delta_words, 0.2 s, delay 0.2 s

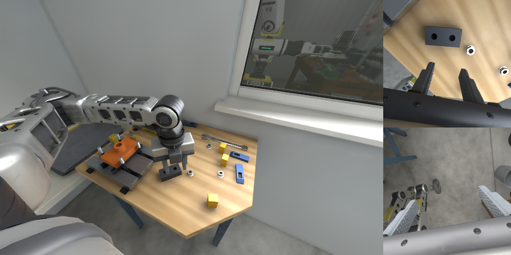R 477 250 -60, 0 100 0, 87 0 -50, 110. L -52 356 248, 0 100 0, 96 0 26, 45. Base. Camera 456, 0 61 79, 100 0 0

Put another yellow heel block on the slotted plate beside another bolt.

R right 0 L right 85 down 18 near 51 cw 14 B500500500
